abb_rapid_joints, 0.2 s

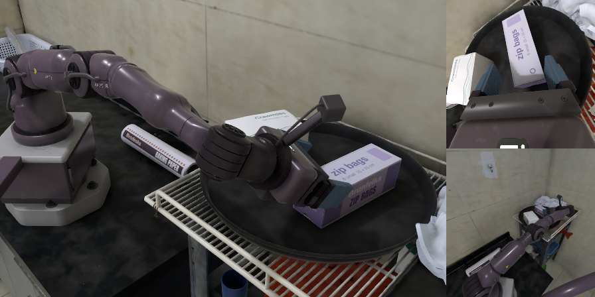R joints 44 69 -11 27 71 83 101, 533 -340 1105, 71 50 -49, 48 -86 -19, 80. Camera 409 -832 1447, -1 85 -52, 100 1 0
MoveAbsJ [44.4,69.0,-11.0,26.6,71.4,82.7,100.7], vmax, fine, tool0;
g_MoveTo 80.4;

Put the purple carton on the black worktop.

MoveAbsJ [44.2,69.7,-11.1,25.2,71.1,82.4,100.3], vmax, fine, tool0;
